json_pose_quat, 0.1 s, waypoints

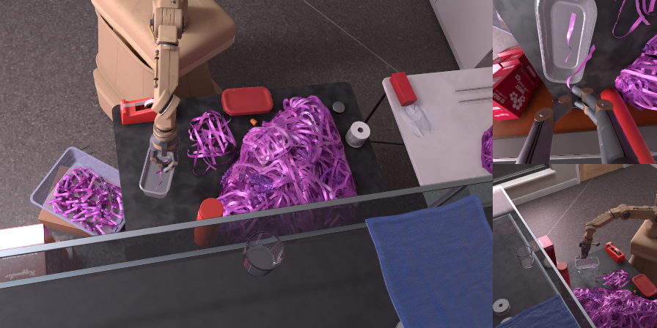R 433 -312 143, 22 -19 -96, 65 76 -1, 0, tips 0 -3 123, 10 3 125, -10 5 124. Camera 914 -679 1445, -24 38 -89, 66 74 14
{"arm": {"position": [0.433, -0.312, 0.143], "rotation": [0.136, 0.339, 0.929, -0.054], "gripper": 0.000, "thumb": [0.000, -0.003, 0.123], "index": [0.010, 0.003, 0.125], "middle": [-0.010, 0.005, 0.124]}}

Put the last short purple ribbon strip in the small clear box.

{"arm": {"position": [0.411, -0.311, 0.112], "rotation": [0.145, 0.339, 0.928, -0.058], "thumb": [0.000, 0.002, 0.121], "index": [0.010, -0.002, 0.123], "middle": [-0.010, 0.001, 0.122]}}
